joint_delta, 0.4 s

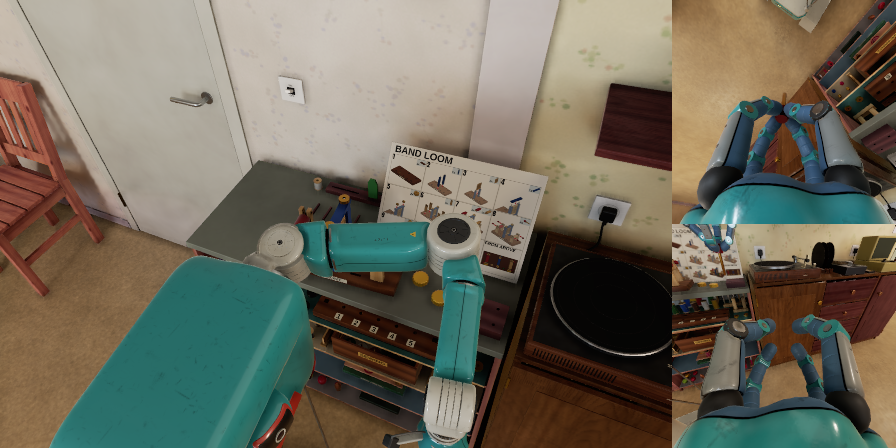R joints 4 26 -8 101 106 -54 58, 443 -169 110, 41 91 -6, 63 -33 -71, 29, tips 0 -21 123, 21 0 123, 0 21 123, -21 0 123. L joints 89 40 -77 107 -86 85 -110, 401 83 190, -1 0 -100, -96 27 1, 8, tips 0 9 121, 12 0 121, 0 -13 122, -10 0 121. Torso joints 448. Base. Camera 410 -251 1125, -30 63 -72, 93 35 -8

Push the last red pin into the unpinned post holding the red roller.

R501499499498499501500501t500500499i500500500m500500499r500500499 L499500500500499499499492t501471475i458498453m501543449r539498459 B405487577
